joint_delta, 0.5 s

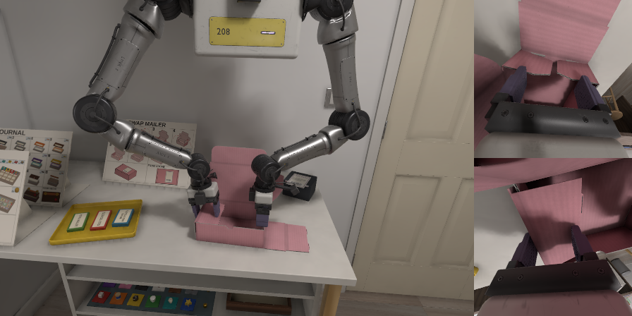R joints 22 33 -110 100 7 -53 -66, 109 -116 869, 3 17 -99, 18 97 17, 60. L joints -2 23 -71 97 7 -75 -29, 137 72 879, -3 1 -100, 99 -16 -3, 84. Torso joints 749. Base. Camera 911 -59 1401, -92 5 -38, 4 100 3

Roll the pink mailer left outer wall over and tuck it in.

R499438492418573411477481 L503496499481510511492501 T499 B500500500
